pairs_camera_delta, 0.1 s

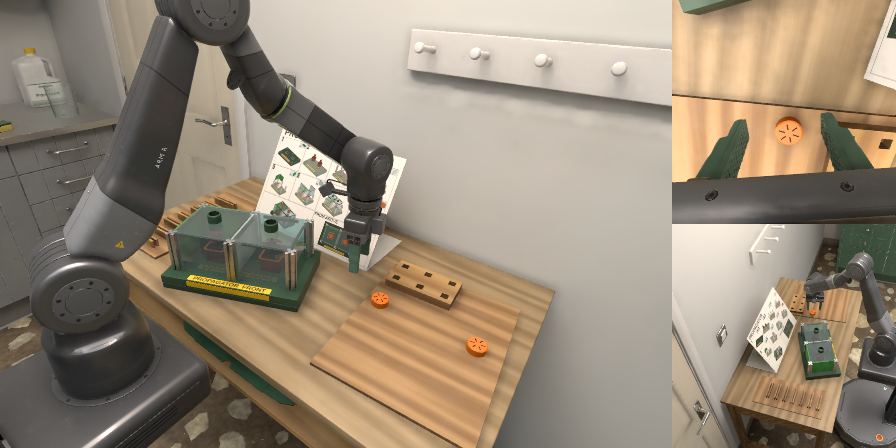R 51 74 847, -4 87 50, 37 -45 82, 64. Base. Camera 600, 4 -87 -50

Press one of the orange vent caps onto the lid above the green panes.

position x=+41 y=+35 z=+3 rotation rx=+0.0 ry=+1.6 rz=+0.2 | base forward=+0 left=+0 turn_left=+0.0
